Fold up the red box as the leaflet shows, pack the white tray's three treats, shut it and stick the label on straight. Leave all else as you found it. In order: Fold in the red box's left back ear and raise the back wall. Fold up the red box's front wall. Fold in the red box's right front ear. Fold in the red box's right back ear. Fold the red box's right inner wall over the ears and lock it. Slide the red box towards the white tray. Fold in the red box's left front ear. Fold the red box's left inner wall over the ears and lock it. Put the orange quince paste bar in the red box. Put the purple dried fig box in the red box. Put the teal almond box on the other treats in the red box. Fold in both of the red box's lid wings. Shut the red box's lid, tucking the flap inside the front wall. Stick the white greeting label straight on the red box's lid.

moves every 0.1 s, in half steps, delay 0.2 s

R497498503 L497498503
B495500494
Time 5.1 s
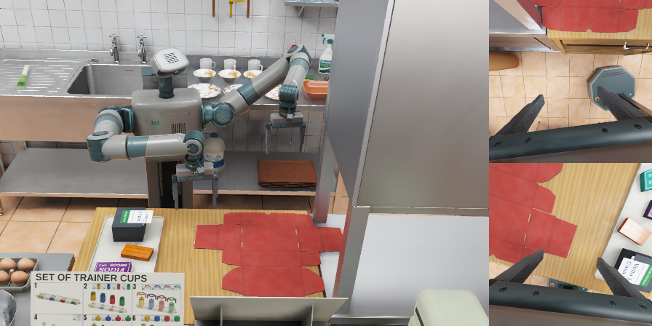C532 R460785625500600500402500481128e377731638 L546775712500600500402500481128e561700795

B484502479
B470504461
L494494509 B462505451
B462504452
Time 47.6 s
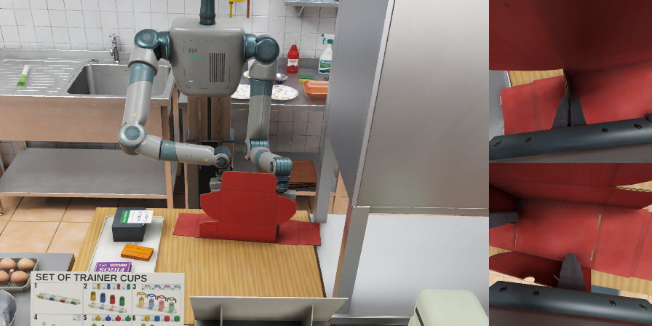C532 R496816651520598492402521505000e399735662 L537818628497595470401501510003e517780726

R470500462497504500500
R448500450490504502500
R434498456484504502500
R430498474480504500500e435494504
R428496488480504500500
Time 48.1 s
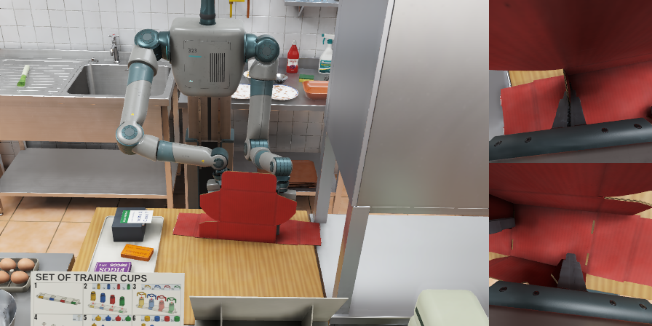C532 R492816647520597490402521507000e396735661 L537818628497595470401500510003e517780726

R429496493487504496500
R431494488497502492500
R429494481501500487500
R429492476504498484500e404478518
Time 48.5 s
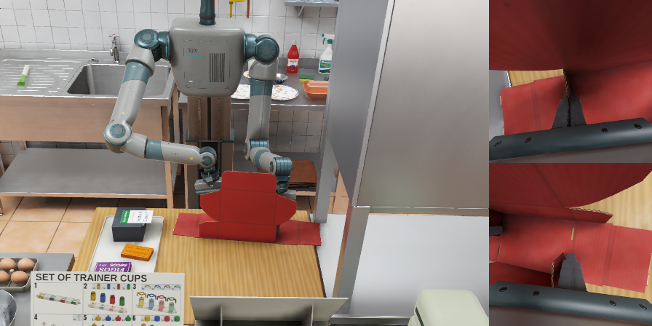C532 R480816643520596479403522506000e384734663 L537818628497595470401500510003e517780726

R416494463505498480500e389472526
R403496445505498474500e380464532
R410498421504498473500
R429498401504498473500
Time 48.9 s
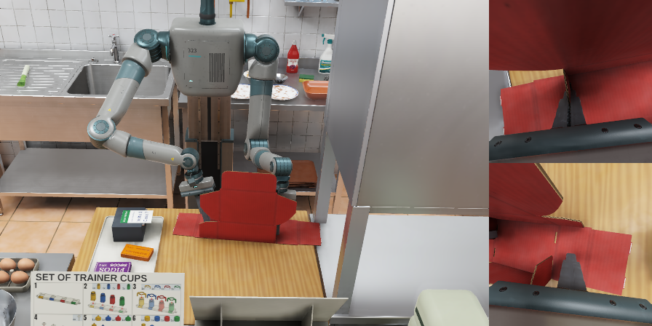C532 R468815640528594481405530506000e368731666 L537818628497595470401501510003e517780726

R469498386502498475500
R501498384500500475500
R541498409497500472500
R566498441495500470500e539520491
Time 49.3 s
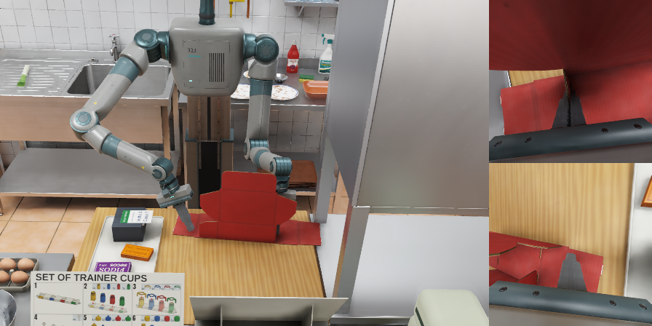C532 R455815625542589484410544506000e354726669 L537818628498595470401501510003e518780726

R570500485497500475500
R561502515498500482500
R537504539
R519502549499500501500
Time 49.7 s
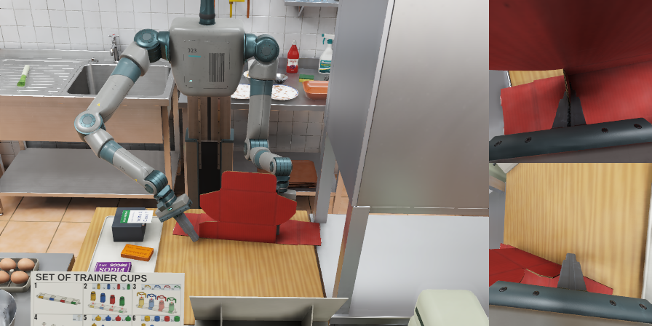C532 R463814613556581483418558505000e360728668 L537818628498595470401501510003e517780726

R511500558500500511500
R511502563502500521500
R525502566502500527500
R541502564502500533500
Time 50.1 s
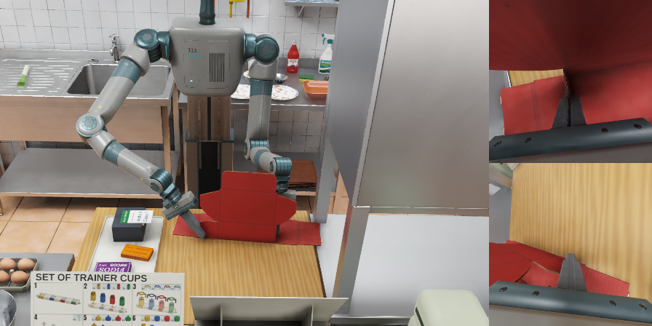C532 R467815620557580482419559505000e359731670 L537818628498595470401501510003e518780726

R560502556502500535500e590502462
R574502541502502538500e617498454
R577502524498502537500e632494453
R575500509493504535500
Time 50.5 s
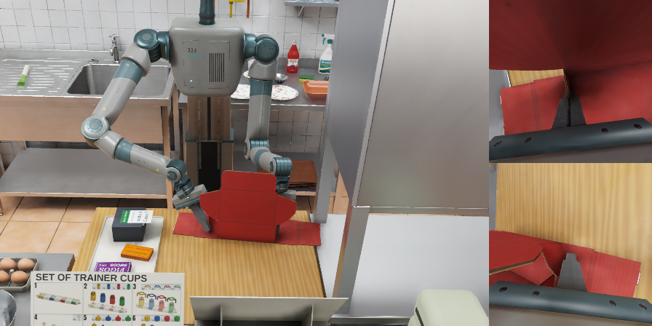C532 R473815630543589483411544506000e367732667 L537818628497595470401501510003e518780726

R568500490485504530500
R566496475479506522500
R557496461476506513500
R549496453477506506500
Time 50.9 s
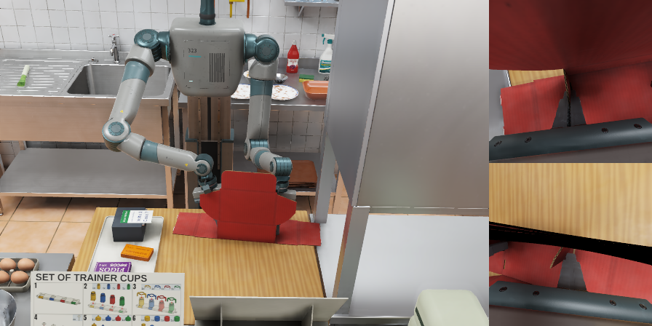C532 R485816632524595480404526507000e388732660 L537818628497595470401501510003e517780726

R532498456
R518498464492500500500
R508498477
R503498486497500500500
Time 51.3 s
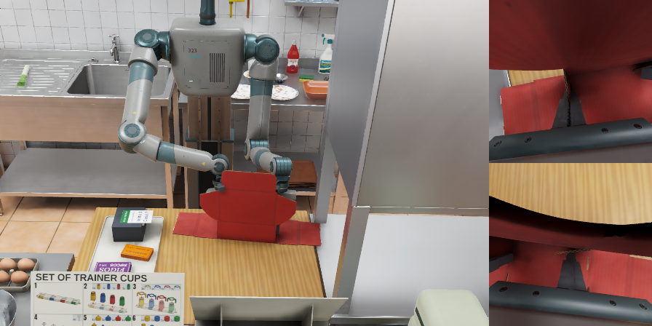C532 R493816625517593468402521507000e400732660 L537818628497595470401500510003e517780726

hold
hold
hold
R486498514503498500500e484494496
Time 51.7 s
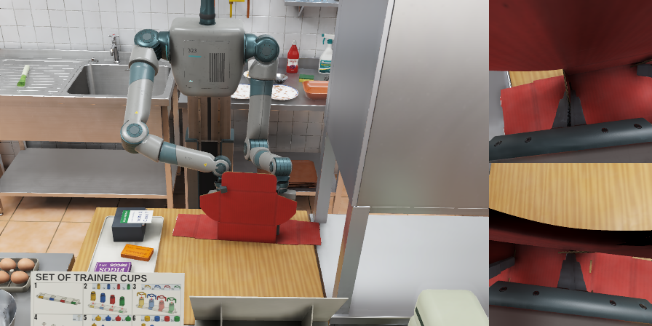C532 R494816623517593467402521506000e402732659 L537818628498595470400501509003e517780726

R475500534510496498500e466492498
R455502549518494495500
R444502549524492493500
R435502535525492483500
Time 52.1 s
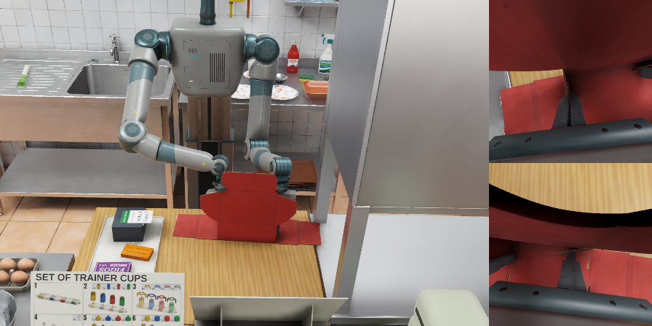C532 R492815626518594470402521506000e400731659 L537818628498595470400500509003e517780726

R431498522519494477500
R417494520505498489500
R401488524494502506500e414486514
R391486520489502517500e425478508
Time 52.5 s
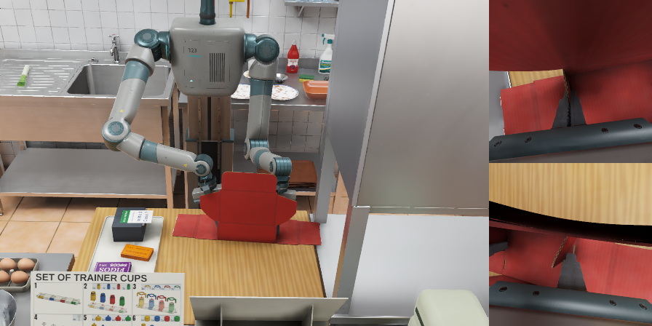C532 R481816632528594482404529505000e385731661 L537818628498595470400500509003e517780726

R384490507490504519500e427474510
R384494493493502513500e421474515
R385498483494502509500e415474521
R385500478e414472525
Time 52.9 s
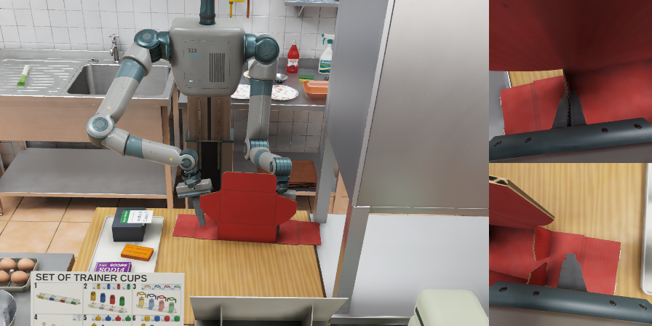C532 R463814634521595477403522505000e370729663 L537818628498595470400501509003e517780726

R386500476497500503500e414470528 L499520504501504501500
R388498475497502503500 L499520504502504507500
R394500478 L499518504502504516500
R426506484 L499518504502504521500
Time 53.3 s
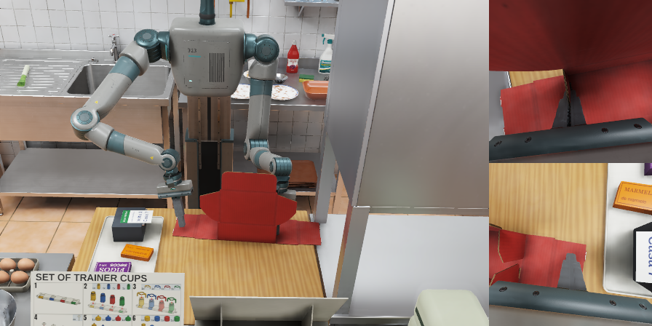C532 R444814631518595474402520505000e356724668 L537818628498595470400500509003e517780726

R464514491 L499518504502504521500
R499516499498500493500 L499518504502502516500
R517512500498500484500
R528506500497500477500
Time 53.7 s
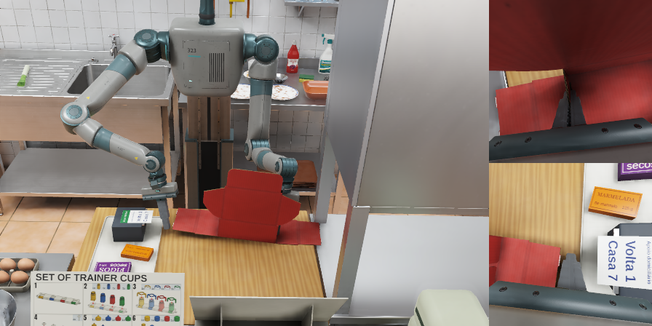C532 R432815628517595474402520505000e346721672 L537818628489595471401492509003e519779725

R534498499498500476500 L497518503500504506500
R537480499498500482500e494498503
R538458498 L497518503501504504500
R541440498499500496500 L499518504500504500500
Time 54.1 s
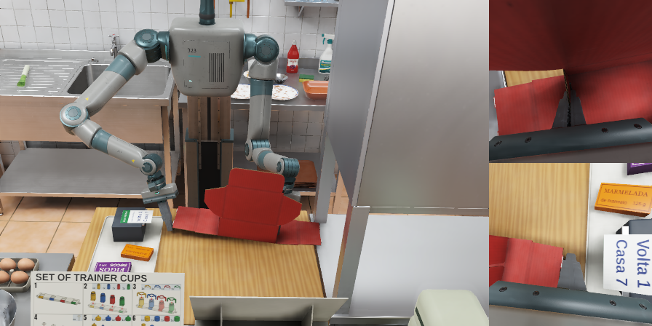C532 R436816628528592472405531505000e344724675 L537818628488595471401490509003e519779724

R549428498496500499500 L497518503500504494500
R562420496490502499500 L497518503498504490500
R566420495483506500500 L497518503500504489500
R572420495477508503500e549502470 L497518503500504492500
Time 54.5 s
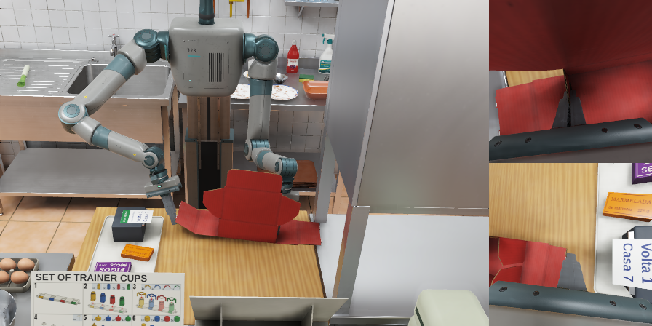C532 R441807628531591471406534505000e344721674 L537818628491595471401494509003e519779725

R576422493475510509520e567506459 L499520504500504494500
R575430495473510516500e587506451 L499520504500502497500
R571438496471508522540e602508449
R568450496471508524525e612508450
